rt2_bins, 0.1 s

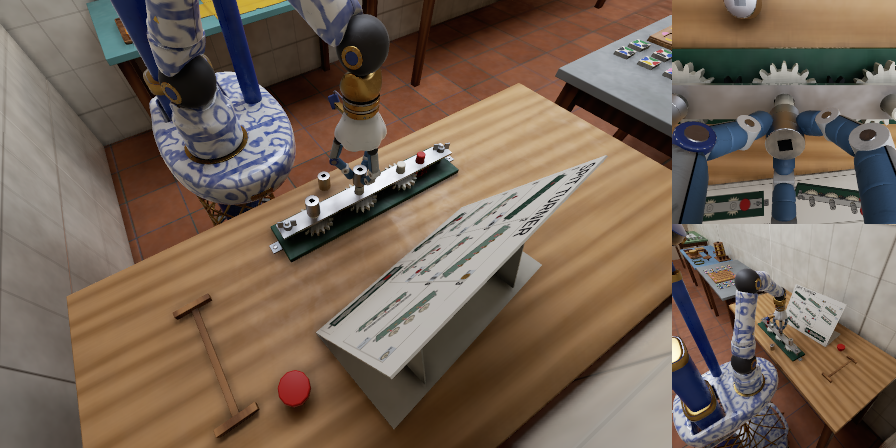R 398 213 948, 0 0 -100, 50 87 0, 21, tips 0 -18 146, 16 10 146, -16 9 146. Base. Camera 773 -45 1423, -51 26 -82, 52 85 -5

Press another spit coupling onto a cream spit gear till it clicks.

0 128 128 126 128 128 128 244 128 128 128 128 128 128 128 128 128 128 128 128
